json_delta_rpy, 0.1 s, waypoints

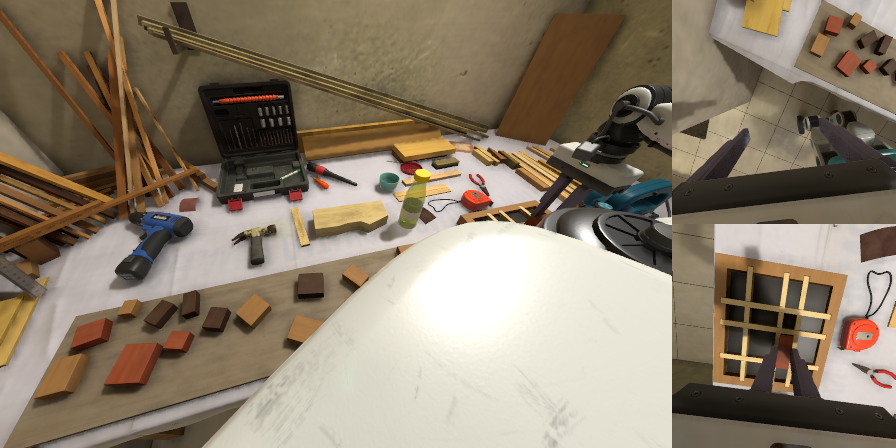R 23 -713 77, 0 0 -100, 85 -53 0, 24. L 330 330 225, 0 0 -100, 0 -100 0, 128. Base. Camera 125 -59 465, 48 -51 -71, -73 -68 0

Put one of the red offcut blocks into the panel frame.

{"right": {"position": {"x": 0.7, "y": -0.7, "z": -2.5}, "rotation": {"roll": 0.1, "pitch": 0.2, "yaw": -0.9}, "grip": 0.00}, "left": {"position": {"x": 0.6, "y": -0.4, "z": 0.0}, "rotation": {"roll": 0.1, "pitch": 0.3, "yaw": 0.1}}, "base": {"forward": 0.0, "left": 0.1, "turn_left": 0.0}}
